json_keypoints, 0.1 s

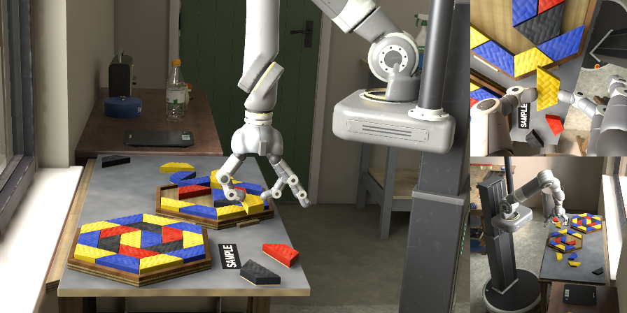R 273 358 918, 0 1 -100, -84 -55 -1, 33, tips 0 -31 158, 30 113 166, 0 26 160, -30 113 166. Base. Camera -270 1809 1465, 36 -89 -28, -92 -39 5
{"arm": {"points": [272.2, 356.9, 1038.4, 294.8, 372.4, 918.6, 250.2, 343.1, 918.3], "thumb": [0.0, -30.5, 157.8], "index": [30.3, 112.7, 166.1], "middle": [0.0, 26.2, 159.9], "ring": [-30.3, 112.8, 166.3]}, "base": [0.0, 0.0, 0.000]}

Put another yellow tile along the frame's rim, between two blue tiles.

{"arm": {"points": [289.6, 306.7, 1039.3, 305.9, 316.2, 919.3, 273.3, 296.0, 919.4], "thumb": [0.0, -29.1, 157.0], "index": [30.3, 113.5, 166.2], "middle": [0.0, 24.6, 159.6], "ring": [-30.3, 113.7, 165.3]}}
